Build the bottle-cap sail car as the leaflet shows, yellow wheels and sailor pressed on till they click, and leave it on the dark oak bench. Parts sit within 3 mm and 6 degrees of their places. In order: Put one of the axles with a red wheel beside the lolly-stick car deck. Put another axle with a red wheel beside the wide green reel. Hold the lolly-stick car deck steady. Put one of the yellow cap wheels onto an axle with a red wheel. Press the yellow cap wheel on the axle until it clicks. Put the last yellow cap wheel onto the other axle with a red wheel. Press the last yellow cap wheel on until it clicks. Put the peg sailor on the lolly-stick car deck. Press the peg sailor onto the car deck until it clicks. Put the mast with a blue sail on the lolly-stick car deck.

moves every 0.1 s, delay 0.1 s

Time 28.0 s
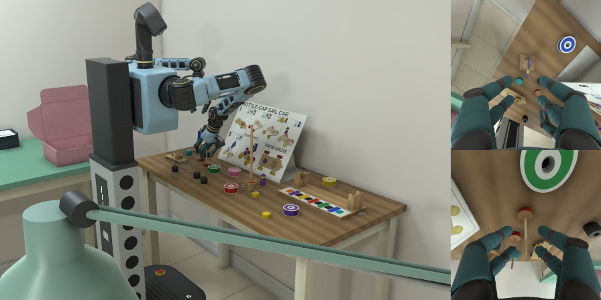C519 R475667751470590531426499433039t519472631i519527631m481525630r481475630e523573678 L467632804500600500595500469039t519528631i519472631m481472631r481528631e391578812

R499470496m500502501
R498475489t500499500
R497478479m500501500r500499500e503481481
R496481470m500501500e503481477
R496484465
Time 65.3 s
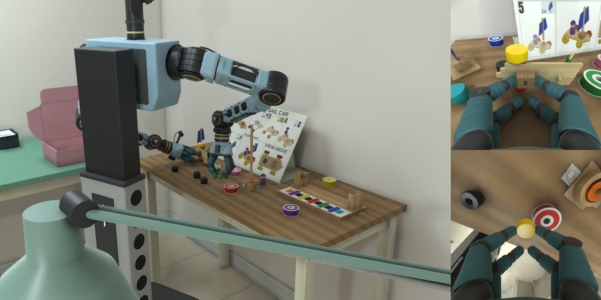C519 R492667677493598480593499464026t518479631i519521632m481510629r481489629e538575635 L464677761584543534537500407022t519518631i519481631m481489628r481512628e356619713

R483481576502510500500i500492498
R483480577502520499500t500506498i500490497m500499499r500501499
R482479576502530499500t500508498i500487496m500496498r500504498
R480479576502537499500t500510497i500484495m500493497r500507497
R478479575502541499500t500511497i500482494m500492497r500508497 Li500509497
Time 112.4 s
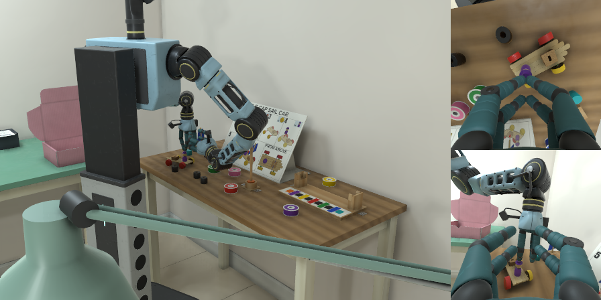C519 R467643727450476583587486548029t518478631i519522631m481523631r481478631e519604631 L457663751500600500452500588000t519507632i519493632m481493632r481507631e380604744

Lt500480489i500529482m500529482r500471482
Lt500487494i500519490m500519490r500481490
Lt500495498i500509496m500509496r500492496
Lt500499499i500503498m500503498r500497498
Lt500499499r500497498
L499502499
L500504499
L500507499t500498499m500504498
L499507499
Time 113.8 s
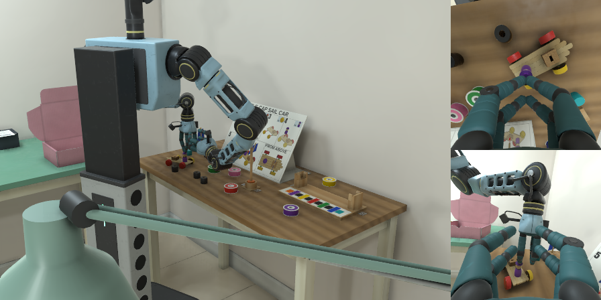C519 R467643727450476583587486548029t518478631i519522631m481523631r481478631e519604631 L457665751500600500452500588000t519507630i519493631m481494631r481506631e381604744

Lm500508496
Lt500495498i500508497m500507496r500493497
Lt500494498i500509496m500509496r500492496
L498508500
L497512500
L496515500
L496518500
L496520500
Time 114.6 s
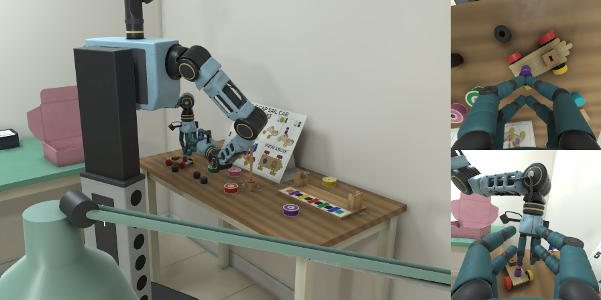C519 R467643727450476583587486548029t518478631i519522631m481523631r481478631e519604631 L457665751500600500452500588000t519506630i519492630m481494631r481506630e381604744

hold
L500501501500500500500
L500501502
hold
hold
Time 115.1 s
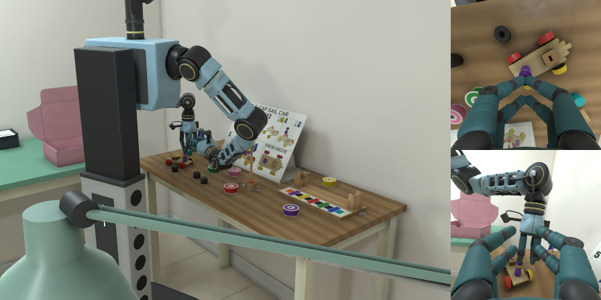C519 R467643727450476583587486548029t518478631i519522631m481523631r481478631e519605631 L457665751499600499453500588000t519506630i519492630m481494631r481506630e382604744

hold
L499493499
L499484499501499499500t500494498i500510497r500492497
L500474502502497498500t500499499i500505498m500504498r500496498
L501469507503495498500t500507500i500495500m500494500r500506500
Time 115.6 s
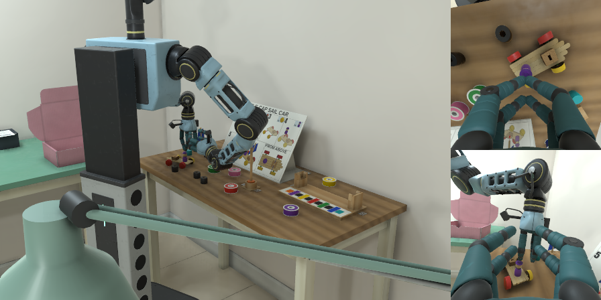C519 R467643727450476583587486548029t518478631i519522631m481523631r481478631e519604631 L457661751500600500452500587000t519506631i519493631m481494631r481506631e381603745

L504466522505489497500t500513500i500488500m500487500r500512500
R499500499 L508466539507484496500i500488501r500512501
L511470554509481495500
L513476562510480494500r500504500
L513480565510479493500
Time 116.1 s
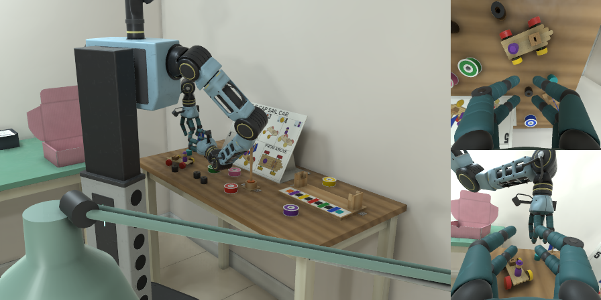C519 R467643727450476583587486548029t518478631i519522631m481523631r481478631e519604631 L461648765504600509436496577020t519518631i519482631m481482631r481518631e382599748

L514481566509479492500
L513482565509479492500
L513484565509480491500
L513492561509481491500
L511501555508482491500
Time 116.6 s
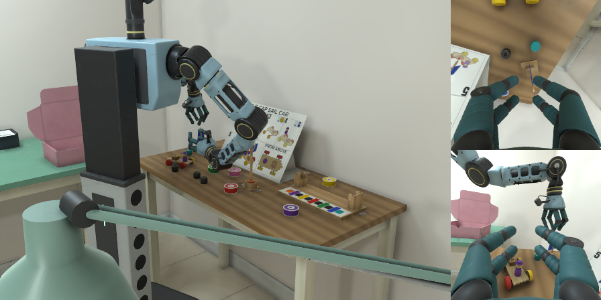C519 R467643727450476583587486548029t518478631i519522631m481523631r481478631e519604631 L467641793510597523416496554021t519519631i519481631m481481631r481519631e389593752

L507512539506487493500
L504517522505492495500
L501514509503496498500
hold
L499502500
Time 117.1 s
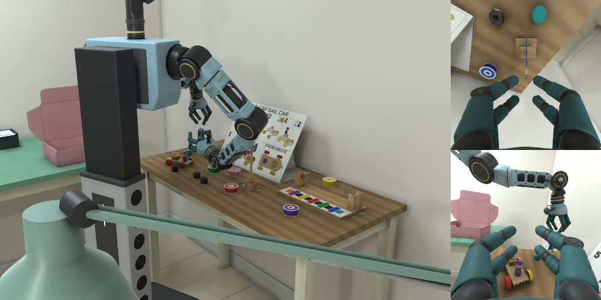C519 R467643727450476583587486548029t518478631i519522631m481523631r481478631e519604631 L470646807513594531408500540021t519519631i519481631m481481631r481519631e396590751

hold
hold
L499516499
L499531499
L499541498e510502493
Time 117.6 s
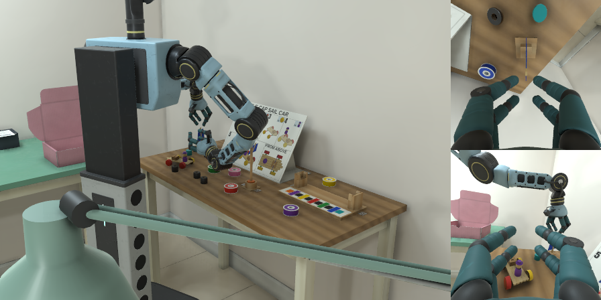C519 R467643727450476583587486548029t518478631i519522631m481523631r481478631e519604631 L470650807513594531408500540021t519519631i519481631m481481631r481519631e397591750

L499539499e511499494
L499534499501501499500e511499495
L498529500
L498523499
L499517499
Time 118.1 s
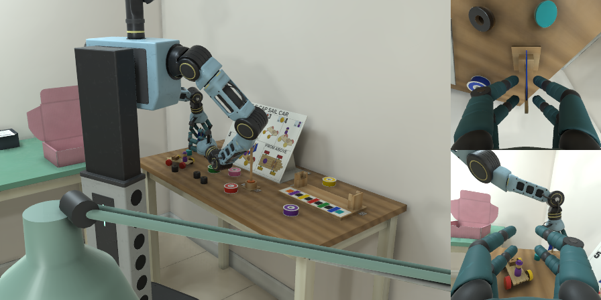C519 R467643727450476583587486548029t518478631i519522631m481523631r481478631e519604631 L470664807514594532408500540021t519519631i519481631m481481631r481519631e401591748

L499510499
hold
hold
Lt500496500i500505500m500504500r500495500
hold
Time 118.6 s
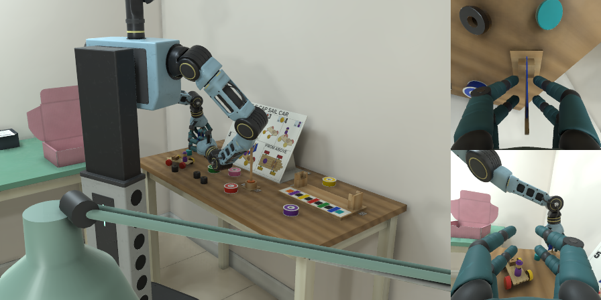C519 R467643727450476583587486548029t518478631i519522631m481523631r481478631e519604631 L470668807514594532409500540021t519519631i519481631m481481631r481519631e404591747

Lt500496500i500506500m500504500
Lt500496500i500506500m500504500r500495500
Lt500496500i500505500m500504500r500495500
Lt500496500i500506500m500504500r500495500
Lt500496500i500506500m500504500r500495500
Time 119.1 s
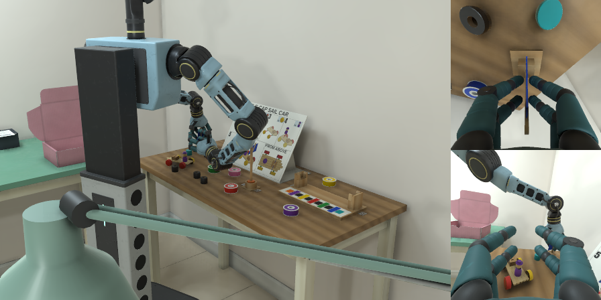C519 R467643727450476583587486548029t518478631i519522631m481523631r481478631e519604631 L470668807514594532409500540005t519511631i519490631m481488631r481511631e404591747

Lt500496500i500506499m500504500r500495500
Lt500501500i500501499m500504500r500495500
Li500500499m500504500r500496500
Lt500499500i500503499m500501500r500499500
Lt500492497i500512495m500509495r500491495
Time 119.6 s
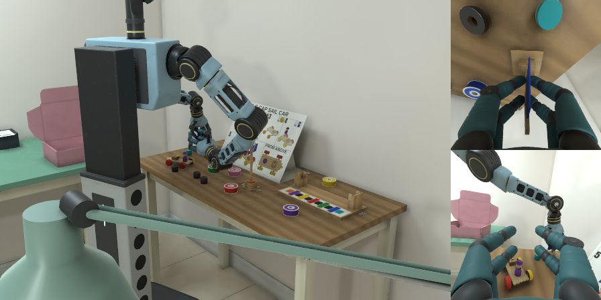C519 R467643727450476583587486548029t518478631i519522631m481523631r481478631e519604631 L470668807514594532409500540003t519511631i519492631m481492631r481507632e404591747

Lt500487494i500520490m500517490r500482489
Lt500484492i500524486m500523487r500477486
Lm500521488
hold
hold
L498494499
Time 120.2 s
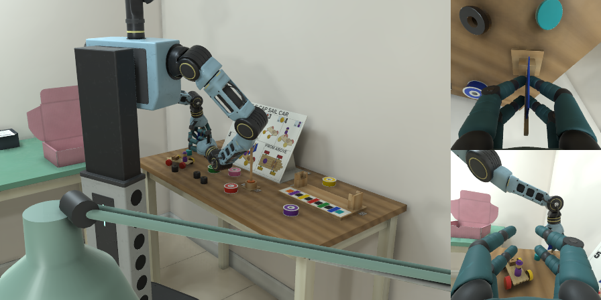C519 R467643727450476583587486548029t518478631i519522631m481523631r481478631e519604631 L470668807514594532409500540000t519508630i519494631m481493630r481505630e404591747

L498488499
L498481499
L498476498
L498473497
L497473493
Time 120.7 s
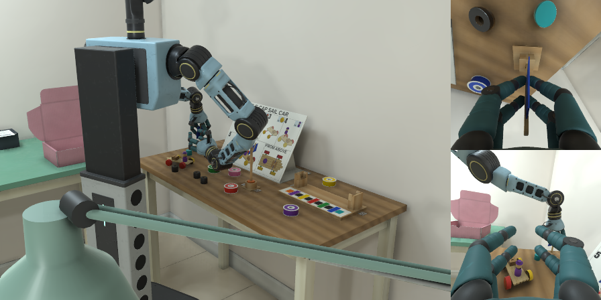C519 R467643727450476583587486548029t518478631i519522631m481523631r481478631e519604631 L470660806514594532409500540000t519508630i519494631m481493630r481505630e399591749

L489473480499501499500
L479474463499502499500
L470480448499503499500
L466487439499504499500
L464494435499504500500
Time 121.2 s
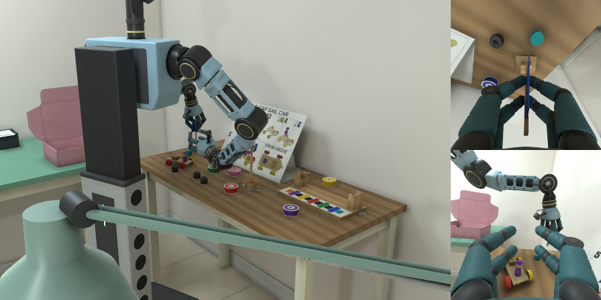C519 R467643727450476583587486548029t518478631i519522631m481523631r481478631e519604631 L464651794516594531409501542000t519508630i519494631m481493630r481505630e385594752

L464497434499504500500
L465499434499503500500i500524485m500520489r500479488
L466502436499503499500
L470511443498503499500
L475519454
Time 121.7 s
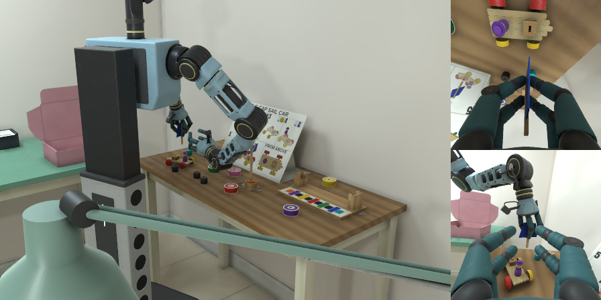C519 R467643727450476583587486548029t518478631i519522631m481523631r481478631e519604631 L448651765519593530412503548000t519509630i519494631m481493630r481505630e360599748

L484522470499502500500
L491520484
L497513493
L499506498
hold
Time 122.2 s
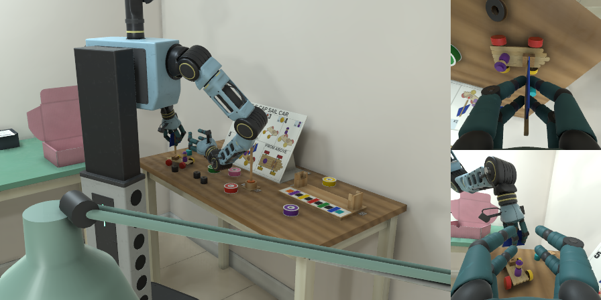C519 R467643727450476583587486548029t518478631i519522631m481523631r481478631e519604631 L443658758520594529413503549000t519509630i519494631m481493630r481505630e356601744

hold
L499500499
hold
L499501500
L498503501501499500500
L498505501502498500500
L498508500
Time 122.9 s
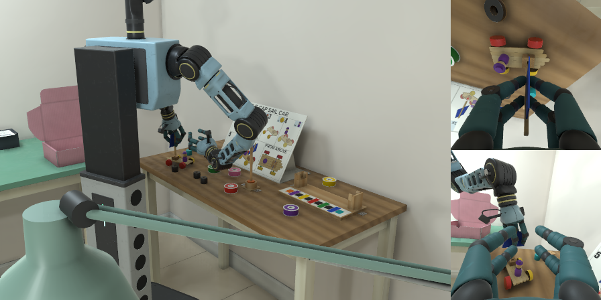C519 R467643727450476583587486548029t518478631i519522631m481523631r481478631e519604631 L443659758519594529413503549000t519509630i519494631m481493630r481505630e356601744

L499507499
L500505499
hold
hold
hold
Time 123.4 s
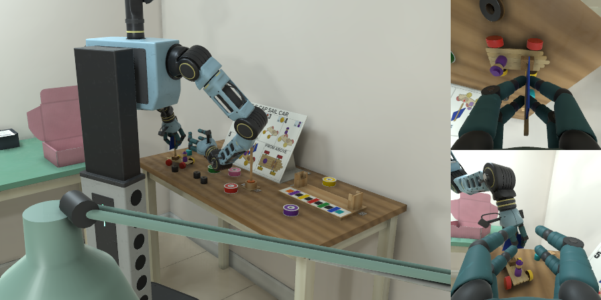C519 R467643727450476583587486548029t518478631i519522631m481523631r481478631e519604631 L443661758519593531412502548000t519509630i519494631m481493630r481505630e356602743

L499503499
L499507499
L499509499
L500507499
L500504499
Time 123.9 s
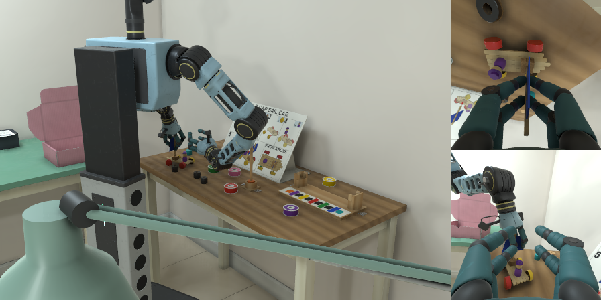C519 R467643727450476583587486548029t518478631i519522631m481523631r481478631e519604631 L443663758519593531412502548000t519509630i519494631m481493630r481505630e356603743

hold
Li500525485m500519490r500480489
hold
hold
Lt500492496i500513493m500510495r500490495
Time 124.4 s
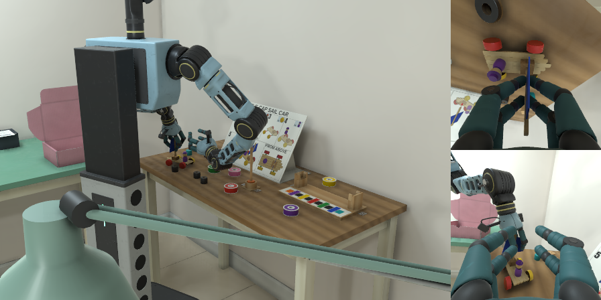C519 R467643727450476583587486548029t518478631i519522631m481523631r481478631e519604631 L443664758519593531412502548000t519509630i519494631m481493630r481505630e357603743

Lt500499500i500499500m500501500r500500499
Lt500502500i500498500m500498500r500502500
Lt500504500i500496500m500496500r500504500
Lt500508500i500491500m500492500r500509500
Lt500508500i500491500m500492500r500509500
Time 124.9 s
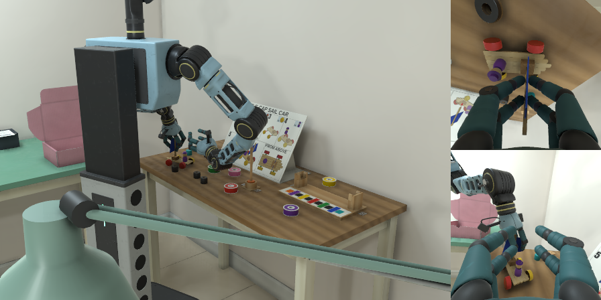C519 R467643727450476583587486548029t518478631i519522631m481523631r481478631e519604631 L443664758519593531412502548008t519513630i519489631m481489630r481510631e357603743

Lt500504500
Li500497500
L498494498t500499501
L496485495m500500501
L494475491
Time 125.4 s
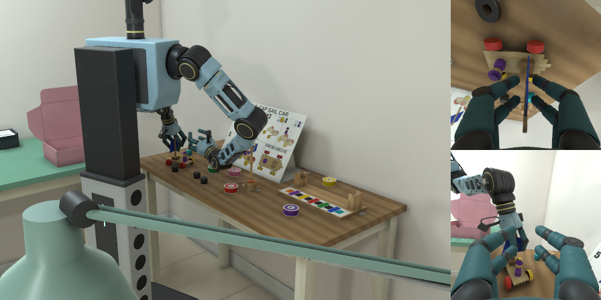C519 R467643727450476583587486548029t518478631i519522631m481523631r481478631e519604631 L443663758519593531412502548018t519517631i519483631m481483631r481517631e357603743

L493467488
L492462487e494490507
L491457485
L492462487
L495475491
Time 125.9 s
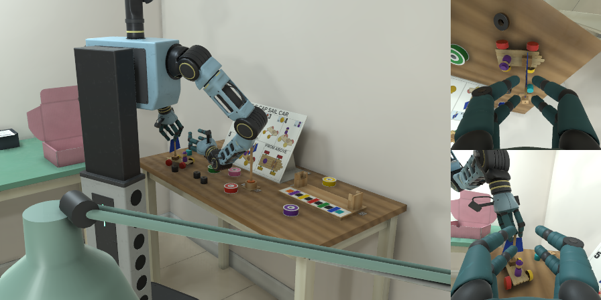C519 R467643727450476583587486548029t518478631i519522631m481523631r481478631e519604631 L439647752520593531412503548018t519517631i519483631m481483631r481517631e353599745

hold
L499497499
hold
hold
hold
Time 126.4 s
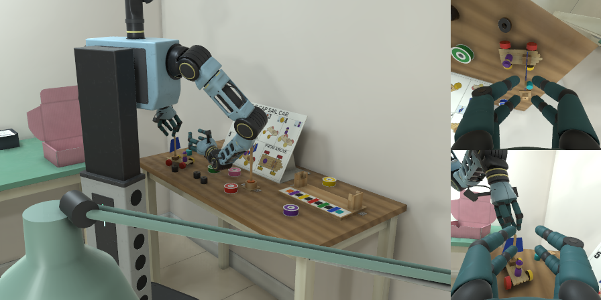C519 R467643727450476583587486548029t518478631i519522631m481523631r481478631e519604631 L439644751519593531412502548018t519517631i519483631m481483631r481517631e353598746

hold
hold
hold
hold
hold
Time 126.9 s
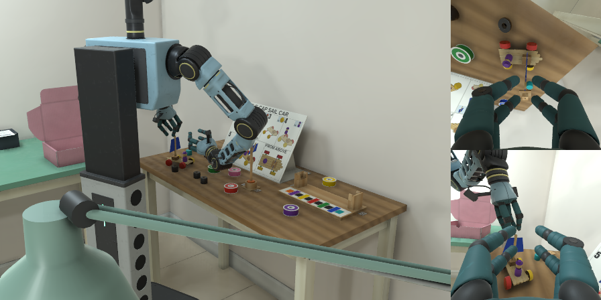C519 R467643727450476583587486548029t518478631i519522631m481523631r481478631e519604631 L439644751519593531412502548018t519517631i519483631m481483631r481517631e353598746

hold
hold
hold
L497489496t500502500i500498500m500498500r500502501
L495478492t500511500i500489500m500489500r500511501
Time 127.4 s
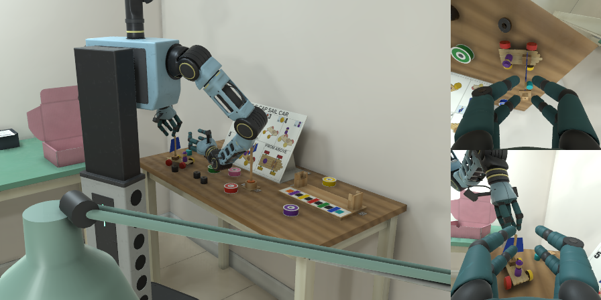C519 R467643727450476583587486548029t518478631i519522631m481523631r481478631e519604631 L439644751519593531412502548018t519517631i519483631m481483631r481517631e353598746

L494471490r500511500
L494471489
L494474490
L495477492
L497485495
